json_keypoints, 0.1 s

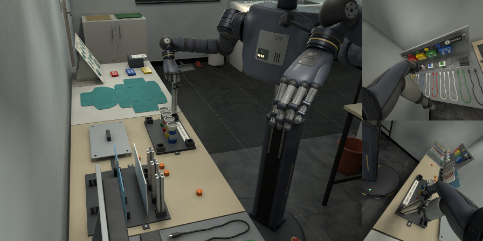R 137 -504 1005, 0 0 -100, 48 87 0, 18, tips 14 31 123, 23 64 125, 6 64 125, -10 43 56, -22 42 51. L 599 329 1325, 0 0 -100, -100 0 0, 96, tips 15 12 123, 21 -106 124, 4 -106 125, -13 -107 122, -28 -104 102. Base. Camera 1203 595 1638, -63 -62 -48, -70 71 1
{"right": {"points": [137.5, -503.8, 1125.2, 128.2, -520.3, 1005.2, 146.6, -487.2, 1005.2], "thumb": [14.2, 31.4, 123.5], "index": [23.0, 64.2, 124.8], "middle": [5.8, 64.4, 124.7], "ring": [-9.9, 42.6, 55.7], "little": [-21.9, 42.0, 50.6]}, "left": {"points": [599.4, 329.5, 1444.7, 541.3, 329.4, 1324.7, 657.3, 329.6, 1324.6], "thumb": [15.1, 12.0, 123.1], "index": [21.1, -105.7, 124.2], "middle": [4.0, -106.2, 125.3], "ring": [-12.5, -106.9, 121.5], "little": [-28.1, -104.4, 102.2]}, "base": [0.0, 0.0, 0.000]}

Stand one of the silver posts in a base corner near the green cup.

{"right": {"points": [138.3, -504.4, 1120.1, 132.6, -512.9, 999.9, 143.8, -492.8, 1000.2], "thumb": [16.0, 55.3, 114.5], "index": [21.5, 52.2, 121.3], "middle": [5.3, 52.1, 119.9], "ring": [-10.0, 42.8, 55.7], "little": [-21.2, 41.1, 51.0]}, "left": {"points": [599.3, 329.7, 1444.6, 541.2, 329.6, 1324.7, 657.2, 329.8, 1324.6]}, "base": [-0.1, 0.0, 0.000]}
